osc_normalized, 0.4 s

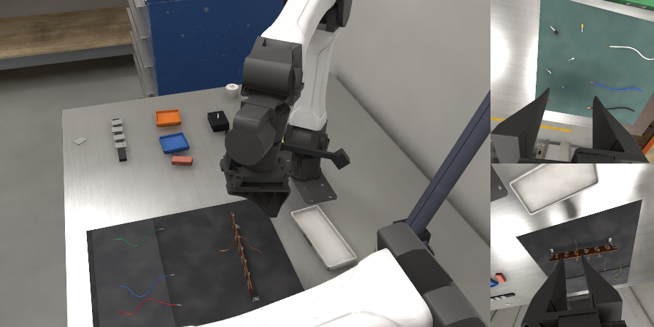R 205 -108 109, 18 -1 -98, 8 100 0, 30. L 397 296 105, -8 -3 -100, 0 100 -3, 75. Camera 433 492 697, -23 -76 -61, -96 29 0

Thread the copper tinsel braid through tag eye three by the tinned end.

done
